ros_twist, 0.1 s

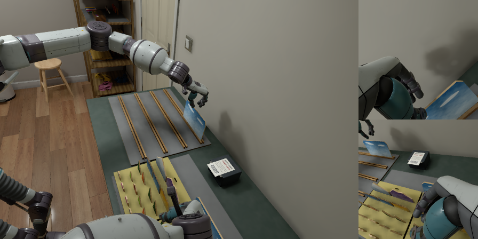R 747 -278 229, -53 39 -76, 82 45 -34, 19, tips 21 38 153, 30 78 154, 6 78 154. L 942 361 207, 4 19 -98, -97 -22 -8, 21, tips 21 -37 153, 29 -79 155, 6 -78 154. Base. Camera 685 -618 881, 13 77 -62, 99 -10 9

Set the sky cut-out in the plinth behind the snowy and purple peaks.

right_twist: {linear: {x: 0.000, y: 0.000, z: 0.000}, angular: {x: 0.00, y: 0.00, z: 0.00}}
right_gripper: {position: 0.019}
right_thumb: {thumb_x: 0.000, thumb_y: 0.000, thumb_z: 0.000}
right_index: {index_x: 0.000, index_y: 0.000, index_z: 0.000}
right_middle: {middle_x: 0.000, middle_y: 0.000, middle_z: 0.000}
left_twist: {linear: {x: 0.009, y: 0.032, z: -0.037}, angular: {x: -0.02, y: 0.00, z: 0.22}}
left_gripper: {position: 0.021}
left_thumb: {thumb_x: 0.000, thumb_y: 0.000, thumb_z: 0.000}
left_index: {index_x: 0.000, index_y: 0.000, index_z: 0.000}
left_middle: {middle_x: 0.000, middle_y: 0.000, middle_z: 0.000}
cmd_vel: {linear: {x: 0.000, y: 0.000}, angular: {z: 0.00}}
